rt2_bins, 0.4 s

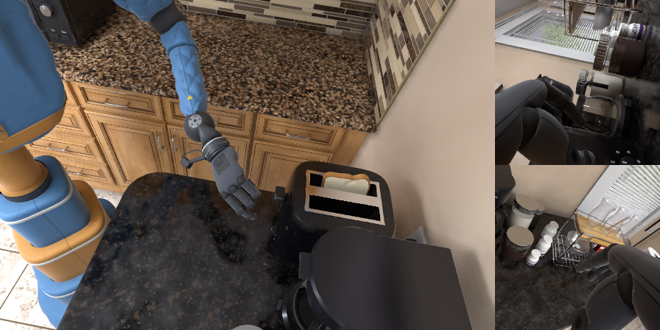R 430 43 417, 0 0 -100, 100 0 0, 96, tips 17 -13 122, 29 106 123, 6 107 125, -18 107 121. L 491 424 123, 69 40 -61, -72 50 -48, 19, tips 16 -22 124, 26 -71 125, 6 -44 75, -13 -41 66. Camera 723 180 700, -45 41 -79, 58 81 8

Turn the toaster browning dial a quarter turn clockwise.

0 128 128 128 128 128 128 0 128 128 128 128 128 128 128 128 128 128 128 128 136 133 86 125 121 126 206 128 128 128 128 128 128 128 128 128 128 128 128
